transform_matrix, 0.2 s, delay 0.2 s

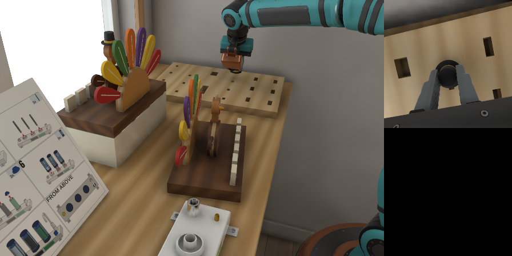R 635 -392 77, 1 -35 -94, -100 -4 0, 25. Base. Camera 395 855 554, 27 -82 -51, -95 -33 3
matrix: 0.036 -0.999 0.014 0.635 -0.937 -0.038 -0.346 -0.392 0.347 -0.001 -0.938 0.077; gripper: 0.025
base: 0.000 0.000 0.000

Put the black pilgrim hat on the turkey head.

matrix: 0.062 -0.998 0.022 0.621 -0.938 -0.066 -0.339 -0.278 0.340 0.000 -0.940 0.118; gripper: 0.000
